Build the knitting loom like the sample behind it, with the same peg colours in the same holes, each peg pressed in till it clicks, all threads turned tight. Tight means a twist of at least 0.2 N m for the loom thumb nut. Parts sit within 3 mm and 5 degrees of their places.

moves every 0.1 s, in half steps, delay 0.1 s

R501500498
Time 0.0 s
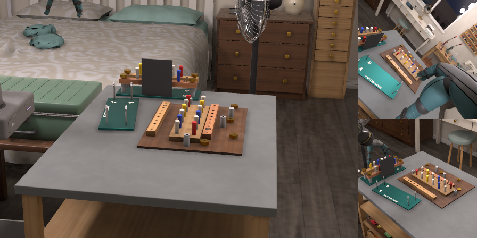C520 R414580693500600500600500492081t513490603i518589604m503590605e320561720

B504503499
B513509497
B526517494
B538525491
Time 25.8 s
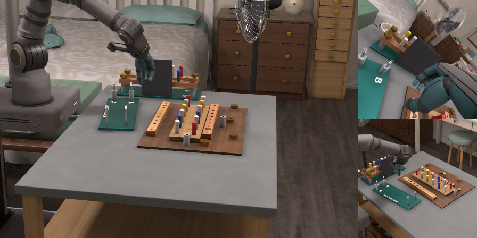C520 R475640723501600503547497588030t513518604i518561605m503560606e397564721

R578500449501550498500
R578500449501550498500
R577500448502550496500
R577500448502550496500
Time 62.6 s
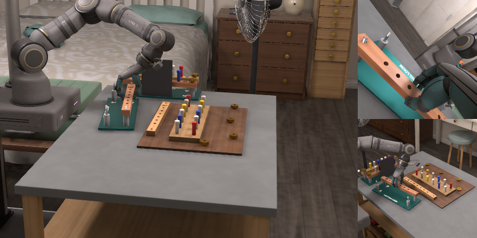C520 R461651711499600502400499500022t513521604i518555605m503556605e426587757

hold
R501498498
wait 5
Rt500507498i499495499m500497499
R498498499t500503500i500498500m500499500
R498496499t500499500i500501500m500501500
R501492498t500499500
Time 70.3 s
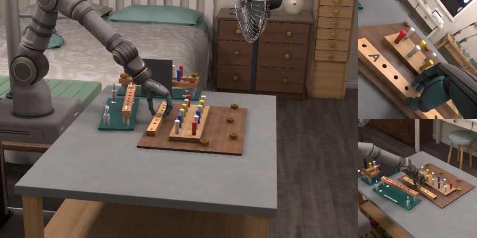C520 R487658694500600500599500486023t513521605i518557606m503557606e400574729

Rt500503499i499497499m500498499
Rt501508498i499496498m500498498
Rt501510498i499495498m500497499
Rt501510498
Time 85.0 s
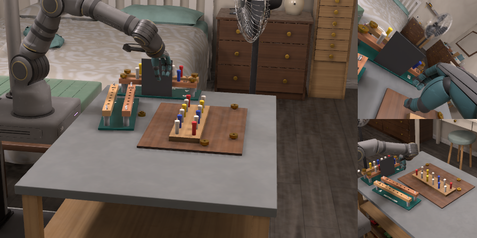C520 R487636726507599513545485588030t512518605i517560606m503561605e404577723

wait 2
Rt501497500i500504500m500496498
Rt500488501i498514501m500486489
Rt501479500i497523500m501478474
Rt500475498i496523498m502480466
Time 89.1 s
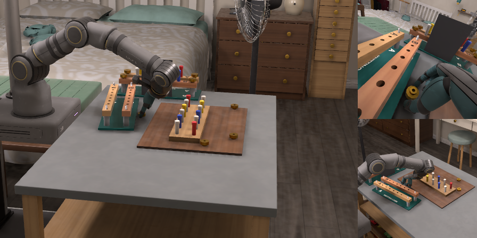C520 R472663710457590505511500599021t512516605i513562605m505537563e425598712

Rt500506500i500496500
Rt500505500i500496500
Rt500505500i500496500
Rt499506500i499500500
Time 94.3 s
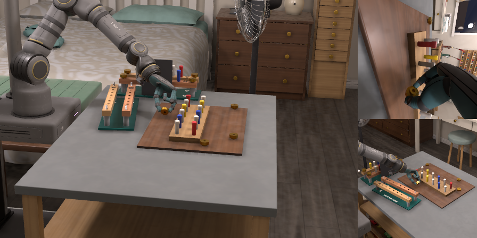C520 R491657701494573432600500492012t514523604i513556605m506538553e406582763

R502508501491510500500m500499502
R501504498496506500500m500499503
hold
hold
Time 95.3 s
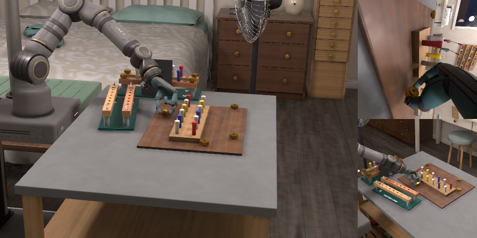C520 R491659701490570429599500486012t514522604i513556605m506537556e409588769

R501512503
R501510507
R501506512
R503504513
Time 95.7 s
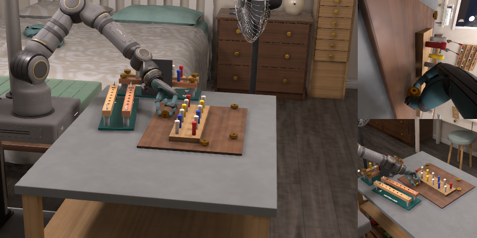C520 R491661702490570429599500486011t513523604i513556605m506537556e409589770

R502502514
R502502514
R502502514
R503502513
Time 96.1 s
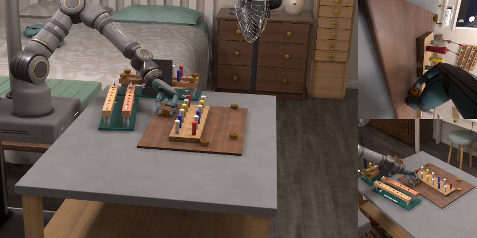C520 R492661704490570429599500486011t513523604i512556605m506537556e409590771

R503502513
R503502513
R502502514
R503502513
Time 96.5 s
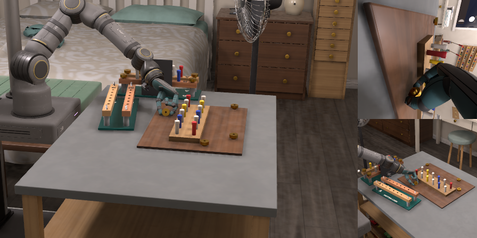C520 R492662707490570429599500486011t513523604i512556605m506537556e409590772

R502502510
hold
hold
hold
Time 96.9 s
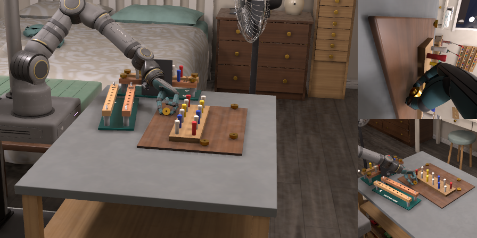C520 R492662708490570429599500486011t512523604i512556605m506537556e408590773

Ri501495499m500500501
R501500498t502505499i501494499
Rt501503500i501497500m500501500
R501498498t499500500i499500500m500500499
R501496498t500499500i500501500
Rt500498500i500502500
Rt500498500i500503500
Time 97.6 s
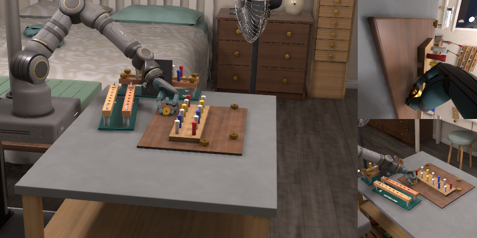C520 R492662708490570429599500486012t512522605i512557605m506537556e408590773

Rt500497500i500503500
Rt500496500i500504500m500500503
Rm500500505
Rt501497500m500500505
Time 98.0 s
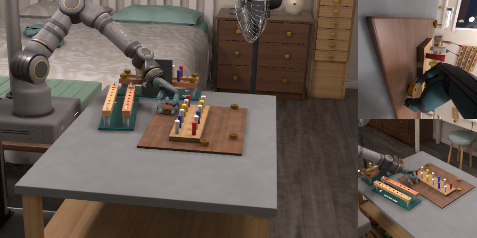C520 R492661708490570429599500486017t512519604i512560605m506537556e408590772

Ri500501500m500500504
R500496500
R500490500
R501482498
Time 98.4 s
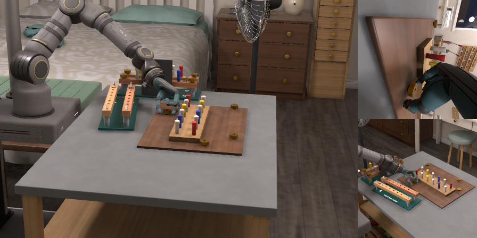C520 R492661708490570429599500486020t513516604i512562605m506536562e408590772

R499472497
R499466497
R499464497
R501472498
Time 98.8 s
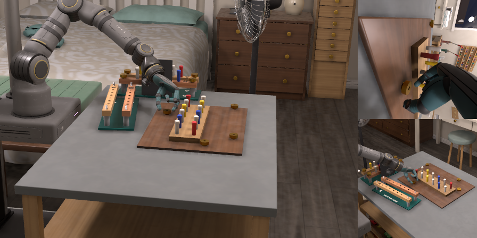C520 R492658708490570429599500486021t513516604i512562605m506536562e406588771

hold
hold
hold
hold
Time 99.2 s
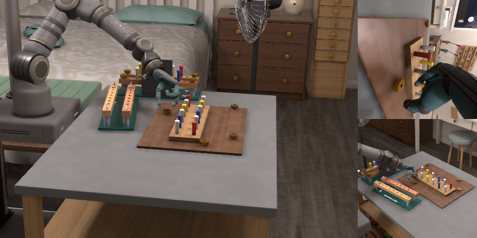C520 R492654708490570429599500486021t513516604i512562605m506536562e405586769

R500478500t500501500i500499500
R500456500
R500434500
R499426497
R501436498
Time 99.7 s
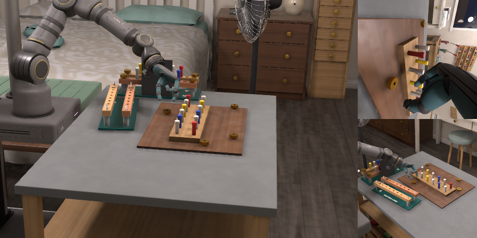C520 R492649708490570429599500486019t513517604i513562605m506536562e403583767

R501454498
R501474498
hold
hold
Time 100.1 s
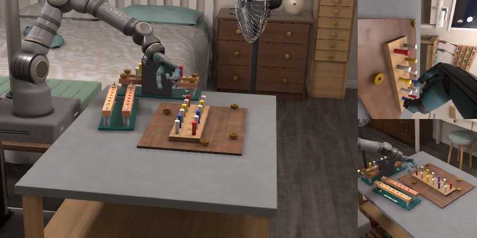C520 R492640708490570429599500486019t513517604i513562605m506536562e400579763

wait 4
R501502498
hold
hold
R501500498
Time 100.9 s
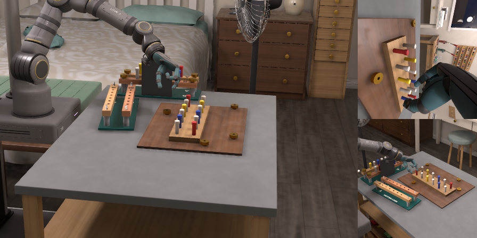C520 R492640708490570429599500486019t513517604i513562605m506536562e400579763

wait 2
Rt500499500i500502500m500500501
Rt500493501i501508501m499501510
Rt500484501i502518501m498510528
Rt500477499i504523499m498535540
Rt500478498i505519498m499546533
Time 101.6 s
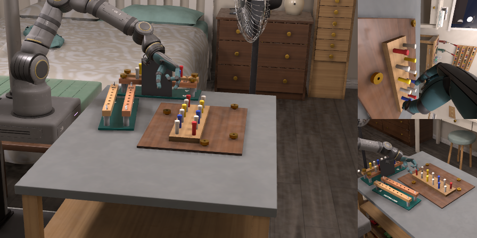C520 R492640708490570429599500486030t513511605i513570607m505537573e400579763

Rm500543516
Rm500524502
Rm500512499
hold
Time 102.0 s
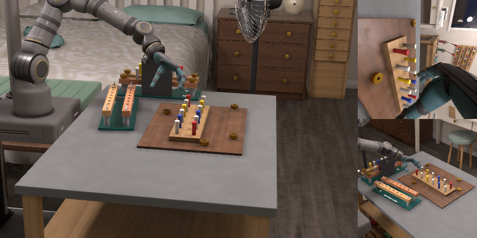C520 R492640708490570429599500486081t513490603i518589604m504585606e400579763

R501504498t500507501i500498501m500496500
R499524502t500512501i500492501m500489500
R500544504502500501500t500515501i500489501m500488500
R500550504514500498500t500513500i500488500m500488500
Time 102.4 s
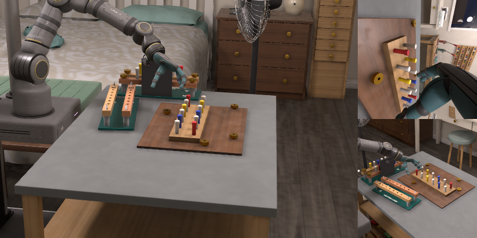C520 R492641708490570429599500486077t513495604i518586605m503584605e400580764

R502540501529500496500t500512500i500490500m500488500
R501528498543500494500t500512500i500489500m500488500
R499520497547500494500t500508500i500489500m500490500
R497518496550500493500t500505500i500494500m500495500
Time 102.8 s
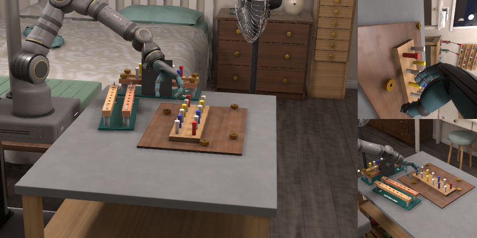C520 R493648709491578438599500486047t513511605i518571606m504569605e402579761

R499516497551500492500i500495500m500497500
R500516496553500492500t501511498i499493499m500496499
R500514496553500492500t500501500i500498500m500499500
R500514496550500493500t501512498i500491498m500495499
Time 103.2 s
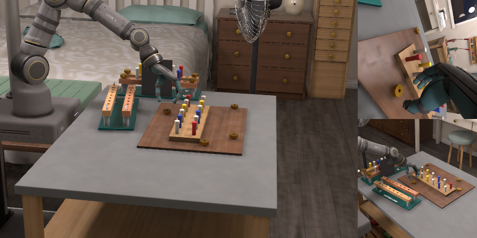C520 R492652710494593463599500486033t513517604i518563605m504563605e400575748

R500514496546500493500t499496500i500502500m500501500
R500512496541500493500t500496500
R500510496532500494500t499493501
R500506496524500496500m500501501
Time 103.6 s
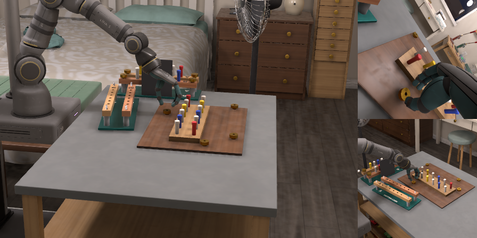C520 R492655710498599488599501486029t513520604i518561605m504562605e400574738

R501504498516500499500
R501502498
R501502498504500500500
hold
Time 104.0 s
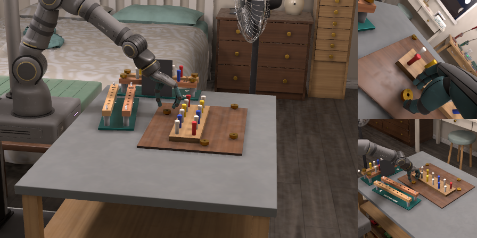C520 R493656710499600499599501486034t512516604i518563605m504563605e400574734

hold
R500500500
hold
R500504500t500506500i500496500m500494500
R498516499
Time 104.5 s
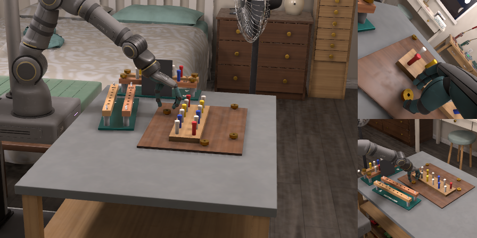C520 R493656710499600500599501486034t512516604i518563605m504562606e400574734

R498524499i500496500m500494500
R499528497t500505500i500496500m500495500
R499524497t500504500i500496500
Ri500496500m500499500
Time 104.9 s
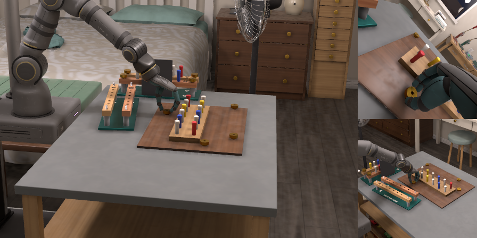C520 R492659710499600500599501486021t513522605i517557605m504555606e402574734

R500508500t500503499i500499500m500499499
Rt501507498i500497499m500497499
Rt501508498i500496499m500497499
Rt501508498m500497499
